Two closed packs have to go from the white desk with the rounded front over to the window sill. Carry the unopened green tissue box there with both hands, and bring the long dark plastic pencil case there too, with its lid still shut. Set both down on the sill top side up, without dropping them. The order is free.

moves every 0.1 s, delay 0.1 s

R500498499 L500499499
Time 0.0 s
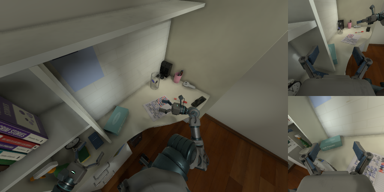C551 R531645343406507533533531589096e590689262 L438633275542508590588519457096e434698191 E451551

E505499
E519498
L500498498 E541495
E566492
E590489
E613486
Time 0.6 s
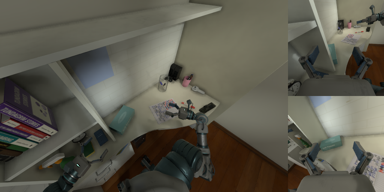C550 R552645335414507550550531581096e595689245 L448634285558508581579519441096e429699203 E462549

E633483
E651481
E665480
E674479
E680478
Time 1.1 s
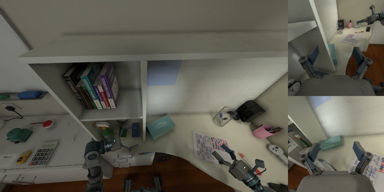C544 R612647267472508596592531524096e580691172 L503636303598508518516519403096e432701258 E506544

L499499499 E681477
E678478
E672479
E661480
E646482
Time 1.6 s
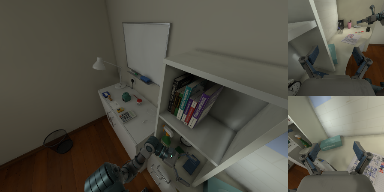C537 R597650155563508577572531438096e502694128 L565639266570508430429519432096e488704298 E561537

E627484
E606487
E582490
E556493
hold
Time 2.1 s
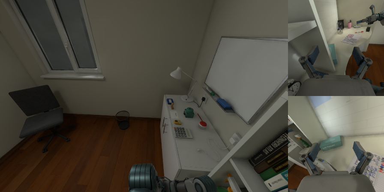C533 R539652111596508526523531408096e445696144 L577641220516508402403519485096e533706291 E597533

hold
hold
hold
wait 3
E498500
E484503
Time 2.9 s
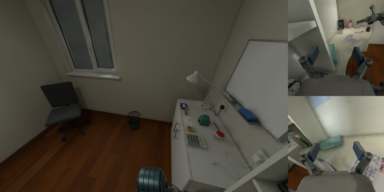C532 R531653108598508519516531406096e439697148 L577641214509508401402519493096e538706288 E601532

E460507
E431512
E402517
E376522
E355526
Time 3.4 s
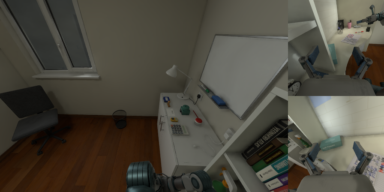C535 R565651124587508548544531415096e465695134 L576640238539508408409519463096e516705297 E583535

E341529
E334530
E335529
E342528
E358525
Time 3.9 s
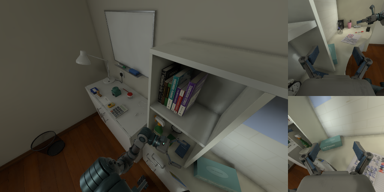C544 R618647209521508598593531478096e546691141 L539636293595508470469519407096e455701286 E534544

E379522
E406517
E436511
hold
hold
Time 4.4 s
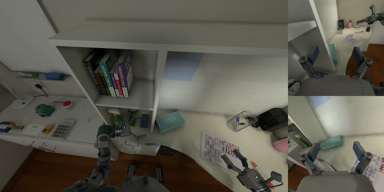C550 R609645277465508593590531531096e584689180 L497634305596508525523519405096e430698254 E502550

hold
hold
hold
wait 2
B499498501
B497491503
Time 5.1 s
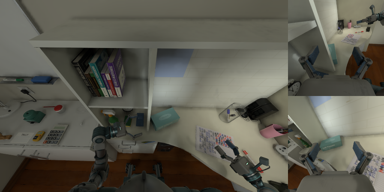C550 R607645280462508592589531534096e586689183 L495634305596508528526519405096e429698252 E500550

B494481506
B491470510
B488460513
B485451515
B483445518
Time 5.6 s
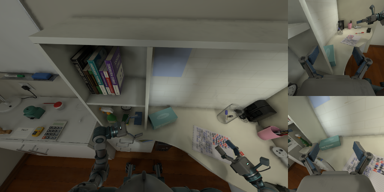C550 R610644280462508592589530534096e593689182 L497634304596508528526519405096e436698251 E500550

B482441520
B481438521
B481437521
B481438521
B481440520
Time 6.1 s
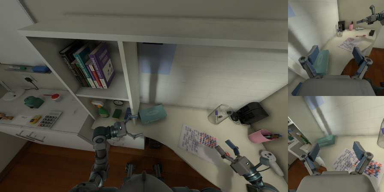C550 R608645280462507592589531534096e590689182 L495634305596508528526519405096e433698251 E500550

B482443518
B485450516
B487457514
B490466511
B492476508
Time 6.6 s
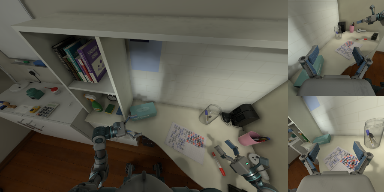C550 R606645280462507592589531534096e585689182 L493634305595509528526519405096e428698251 E500550

B496487505
R495497499
hold
hold
hold
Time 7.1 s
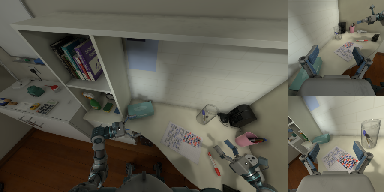C550 R605645280462508592589530534096e584689182 L493634305596508528527519405096e427698251 E500550

hold
hold
hold
hold
hold
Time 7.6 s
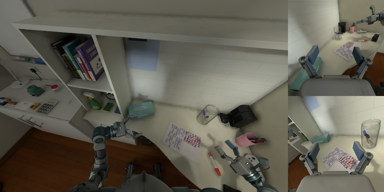C550 R607645280462507592589531534096e586689183 L495634305596508528526519405096e429698252 E500550

hold
R499497499 L499497499
R499493499e501495499 L499493499e492493501
R499487499e501489499 L499488498e485486499
R499482498e501484499 L499482498501500500500e485480498
R499478498501500500500e502481499 L499478498e486476499
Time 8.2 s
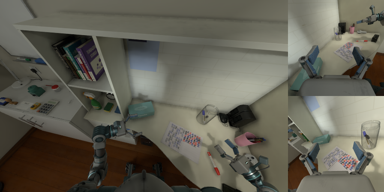C550 R607644282462507592589531534096e586688184 L495633306596508528526519405096e424696254 E500550

R499473499e505478499 L499474499e486473503
R499472499e507478499 L498473499e488473504
R499476499e504479499 L498476499e491475501
R499479499e502480500 L499478499e493477499
R499480499e501481500 L499480499e494477497
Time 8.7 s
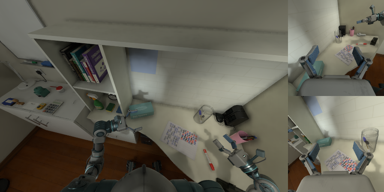C550 R607643289462507592589530534096e589688190 L495631313596508528526519406096e419693262 E500550

R499479499e502480500 L499480499e494478498
R499479499e502480500 L499480499e495478498
R499478499e502480500 L499479499e494477499
R499479499e501480500 L499479499e494477498
R499479499e501479500 L499478499e495477499
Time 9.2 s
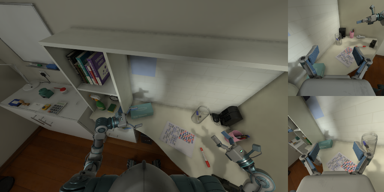C550 R607643293462507592589530534096e589688195 L495632318595508528527519406096e415692266 E500550

R499479499e501480499 L499479499e495477499
R499478499e502479500 L499479499e494477499
R499479499e501480500 L499480499e494477498
R499479499e501479499 L499479499e494477499
R499479499499500500500e501479499 L498479499e494477499
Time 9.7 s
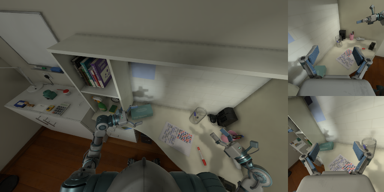C550 R607643297462507592589530534096e590688197 L495632321596508528526519406096e412690269 E500550

R499478499e501479500 L498479499e493476499
R499479499e500479499 L499479499e492476499
R498482499e498480498 L499482499e492477497
R499486499e495483498 L499487499e492480494
R499492499e497490499 L499493499e492487496
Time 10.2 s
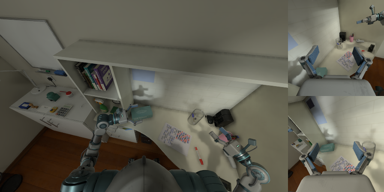C550 R607645299462508592589531534096e589688199 L495633323595508529527519406096e408689270 E500550

hold
R499498499
hold
hold
R498498499 L499498499499500500500
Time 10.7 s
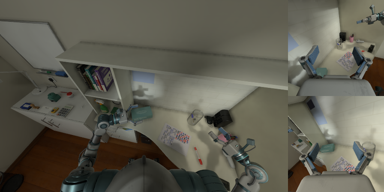C550 R608645299462508592589531534096e589689199 L495634324595508529527519406096e407689269 E500550

R496502502501499498500 L498501502
R494507506501498495491 L499506506499498501500
R490514512502495491500 L499514513498496501500
R486521517502493487483 L499520519497495502500
R484526521502492485500 L499526524496494503500
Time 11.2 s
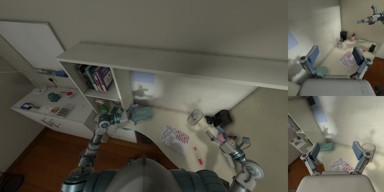C550 R605651303458509590589521539083e589691202 L495639328594510532530517406096e408690268 E500550

R483527522503492484492 L499529527495493503500
R483528522503492484500 L499530528495493503500
R483528521502492484492 L499530528495493504500
R483527521502492484500 L499531527495492504500
R483527521503492484492 L499530527495492504500
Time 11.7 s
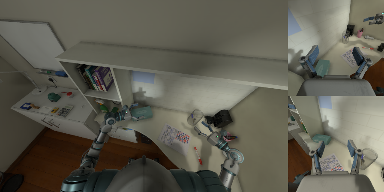C550 R596667316448519584584493553064e590693209 L496656343589520541540511409096e411692267 E500550

R483528522503492484500 L499531527495492504500
R483528522502492484491 L498531527495492504500
R484528522502492484500 L498532525495492504500
R484528522503492484492 L498533524494492504500
R484528521503492484500 L497534523494491504500
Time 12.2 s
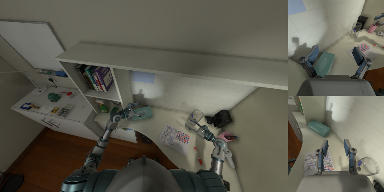C550 R587683328443531576569467565045e593694218 L496674358580531551552506415096e417694268 E500550

R484527521503492484492e503502520 L497534522495491504500
R484527522502492484500e502502522 L497535521495491504500
R483527522502492484492 L497536520494491504500
R484527522503492484500 L496537518494491504500
R484528522503492484492 L495537517494491504500
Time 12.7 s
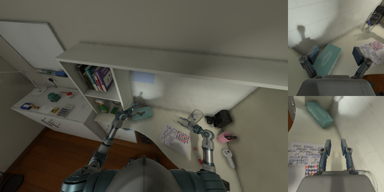C550 R578699341442544569545447572025e595695229 L495694370569542559564502423096e425695269 E500550

R484528522503492484500 L495538515494491505500e526505500
R484527522503493484492 L495538514494490505500e534506498
R485527522503493484500 L495539514493490505500e535504499
R485527522503492484496 L495538514494491505500e534501502
R485526521503492484500 L495535512494491504500e528499504
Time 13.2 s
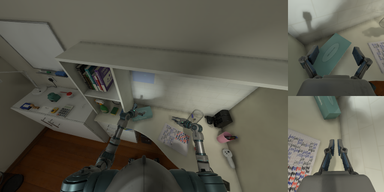C550 R570715353447557563515433573007e594695242 L493716379555555564576500435096e441697269 E500550

R486524519502493486495 L496530510495492503500
R489517514502495489500 L496520507497494503500
R493509508501497493500 L497511503498497502500e512497504
R496503503 L499503501499498501500
L499500499
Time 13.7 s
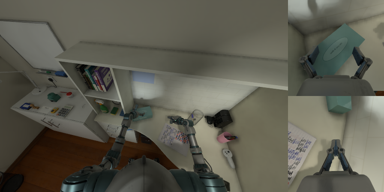C550 R564726361452565559494430572000e592695249 L492728383546561565582499443096e448696270 E500550

hold
L499498499
hold
hold
R499497498 L499497499
hold
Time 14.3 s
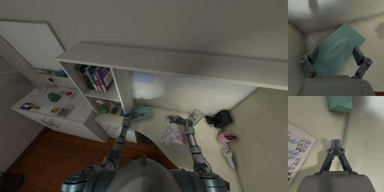C550 R564726361452565559494430572000e592695249 L491728383545562565583500444096e448696270 E500550

L499497499
hold
hold
hold
L503503503
R499497499 L506508507
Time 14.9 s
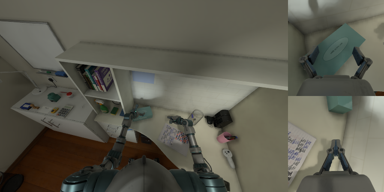C550 R564726361452565559494430572000e592695250 L492729384545562565583500444096e448696270 E500550

L508510510
L507512509
L504510505
L501508501
L500506500
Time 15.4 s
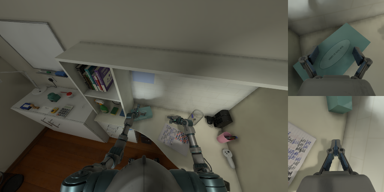C550 R564725361452565559494430572000e592695249 L495735388545562565583500444096e451694275 E500550

L499505499
L499502499
L499500499
hold
hold
L504500496499501499500
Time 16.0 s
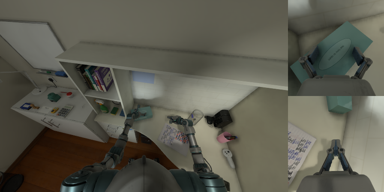C550 R564725361452565559494430572000e592695250 L495737388544561565583500444096e451693275 E500550

L511500492499503499500
L518500487500505500500
L522500485500506500500
L524500484499506499500
L525500483499506499500e504501497
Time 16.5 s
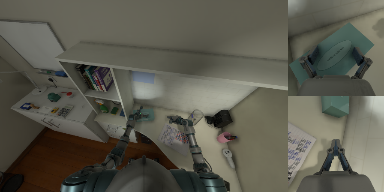C550 R564725362452565559494430572000e592695250 L505737382550561561578500437096e454694273 E500550

L525501483500506499500
L524501483500506499500
L525500483499506499500
L524500484499506500500
L520500487499505500500
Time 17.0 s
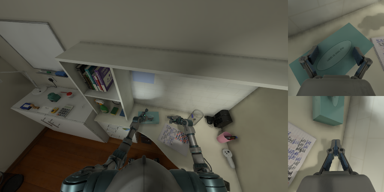C550 R564725362452565559494430572000e592695250 L518737374556561556570501429096e457695270 E500550

L514500489499504499500
L507500493
hold
hold
L500494499
L499485498
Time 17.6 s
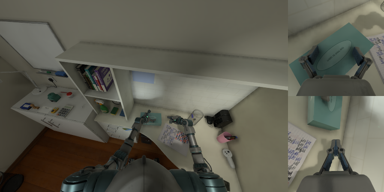C550 R564725362452565559494430572000e592695250 L522737371558561554568500427096e458695269 E500550

L497470497e496501500
L494462495500501500500e494502500
L490472493500502500500
L488488491500503499500
L490502493
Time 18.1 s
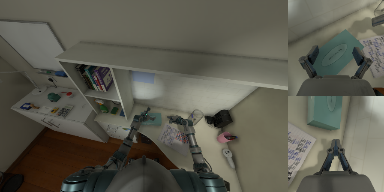C550 R564725362452565559494430572000e592695250 L519724369559562552567500425096e455697266 E500550

L493509495500501500500
L497507497500501500500
hold
hold
hold
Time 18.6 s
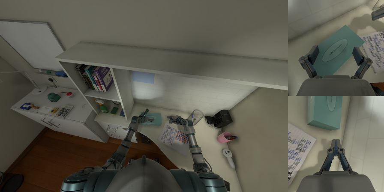C550 R564725361452565559494430572000e592695250 L517727367560561551565500424096e453697265 E500550

L502505502
L505512505
L507516506
L507517505
L504514503
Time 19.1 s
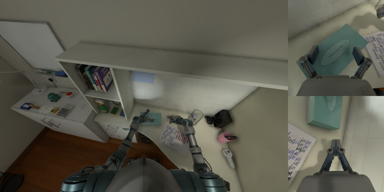C550 R564725361452565559494430572000e592695249 L520734370560561551565500424096e456696268 E500550

L501510500
L499507499
L499505499
L499505499
hold
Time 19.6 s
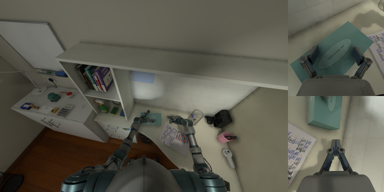C550 R564725362452565559494430572000e592695250 L521737371560561552565501424096e456695270 E500550

hold
L499504499498498500500
L499503500498496500500
L498502502498493499500
L497501503499490499500
L497501504499489500500
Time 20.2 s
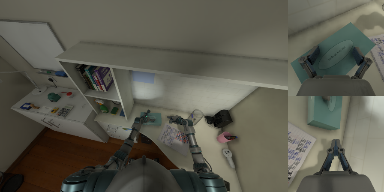C550 R564725362452565559494430572000e592695250 L520737372555561557572500430096e460695268 E500550

L497501504499489500500
L498501503499491500500
L498501501499494500500
L498501500499496500500
hold
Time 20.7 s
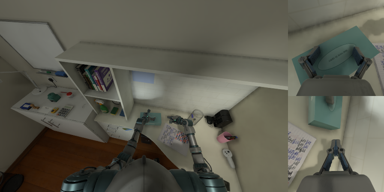C550 R564725362452565559494430572000e592695250 L520737374547562563580500440096e466694265 E500550

hold
L498494498e497500501
L498484498500500499500
L497468496500503499500
L495460492500507500500
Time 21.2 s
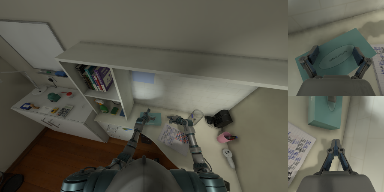C550 R564725361452565559494430572000e592695249 L520731373548562563580499439096e465695264 E500550

L494471488500511500500
L493489487500513500500
L493504489500511500500
L495510493500507499500
L498508496
